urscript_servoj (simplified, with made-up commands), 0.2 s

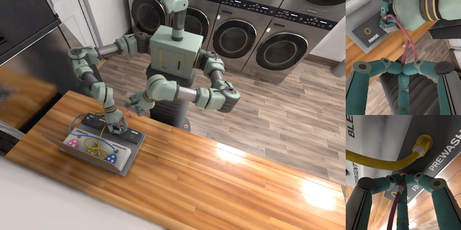R joints 95 41 -96 105 -116 78 52, 544 -140 56, 25 26 -93, -96 17 -21, 8, tips 0 -11 144, 9 6 143, -13 5 145. L joints 106 22 -84 96 -88 85 -44, 460 -52 226, -4 -50 -87, -8 -86 50, 4, tips 0 8 132, 9 -6 134, -10 -5 133. Torso joints 478. Base. Camera 832 208 866, -52 -11 -85, -32 94 8
right: servoj([1.6508, 0.7187, -1.6821, 1.8329, -2.0270, 1.3562, 0.9007])
right: rq_move(241)
right: set_thumb([0.000, -0.011, 0.144])
right: set_index([0.009, 0.006, 0.143])
right: set_middle([-0.013, 0.005, 0.145])
left: servoj([1.8525, 0.3801, -1.4732, 1.6702, -1.5410, 1.4768, -0.7754])
left: rq_move(249)
left: set_thumb([0.000, 0.008, 0.132])
left: set_index([0.009, -0.006, 0.134])
left: set_middle([-0.010, -0.005, 0.133])
set_torso([0.478])
set_base([0.000, 0.000, 0.0000])

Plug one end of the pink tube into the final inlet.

right: servoj([1.6520, 0.7081, -1.6855, 1.8230, -2.0155, 1.3680, 0.8941])
right: rq_move(180)
right: set_thumb([0.000, 0.022, 0.118])
right: set_index([-0.028, -0.016, 0.102])
right: set_middle([0.029, -0.017, 0.102])
left: servoj([1.8533, 0.3805, -1.4725, 1.6666, -1.5385, 1.4794, -0.7804])
left: rq_move(255)
left: set_thumb([0.000, 0.000, 0.127])
left: set_index([-0.003, 0.002, 0.124])
left: set_middle([0.003, 0.001, 0.124])
set_base([0.000, 0.000, 0.0003])
